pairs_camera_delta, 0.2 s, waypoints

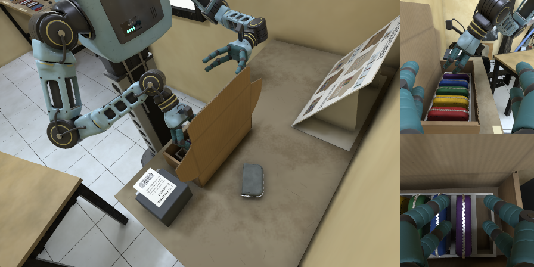R -12 25 698, 54 77 34, -66 64 -39, 40, tips 19 -29 131, 19 27 131, -19 28 131, -19 -29 131. L 74 -213 737, -61 73 -31, -76 -43 49, 112, tips 19 66 131, 19 -66 131, -19 -66 131, -19 66 131. Base. Camera 659, -16 -61 -78

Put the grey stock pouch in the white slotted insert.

R: position x=-20 y=+1 z=-29 rotation rx=+0.7 ry=-0.8 rz=+0.5 grip=+64 thumb thumb_x=+0 thumb_y=-35 thumb_z=+0 index index_x=+0 index_y=+36 index_z=+0 middle middle_x=+0 middle_y=+35 middle_z=+0 ring ring_x=+0 ring_y=-34 ring_z=+0 | L: position x=+0 y=+0 z=+0 thumb thumb_x=+0 thumb_y=-1 thumb_z=+1 index index_x=+0 index_y=+1 index_z=+0 middle middle_x=+0 middle_y=+0 middle_z=+0 ring ring_x=+0 ring_y=+0 ring_z=+0 | base forward=+0 left=+0 turn_left=+0.0
